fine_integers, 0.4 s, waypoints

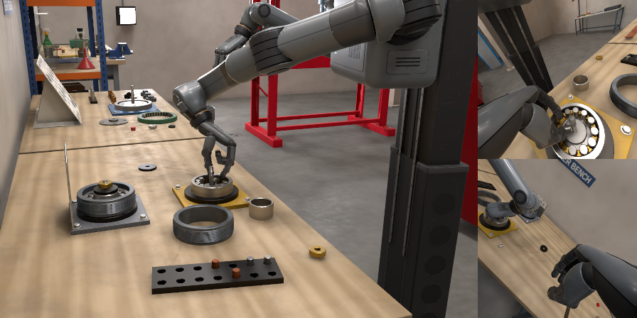R 356 -467 267, 0 -1 -100, 95 33 0, 17, tips 17 30 124, 25 63 125, 6 63 125, -13 40 67. L 442 -69 68, 15 32 -93, 97 -24 8, 7, tips 17 -30 124, 25 -63 125, 6 -44 75, -13 -40 66. Camera 574 1158 492, -15 -94 -30, -99 15 0
35644,-46726,26680,18212,25526,-82,1664,1685,2990,12361,2500,6347,12480,560,6260,12505,-1311,4037,6678,44200,-6895,6771,-23098,-18250,-4850,696,1662,-2998,12381,2494,-6290,12499,560,-4398,7477,-1309,-3997,6638

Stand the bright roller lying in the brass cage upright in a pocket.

35701,-46764,26695,18205,25532,-78,1597,1754,3016,12360,2468,6309,12480,560,6265,12502,-1329,4035,6688,44538,-7329,6771,-23057,-17999,-5898,691,1699,-3085,12300,2494,-6347,12498,560,-4399,7488,-1332,-4031,6568
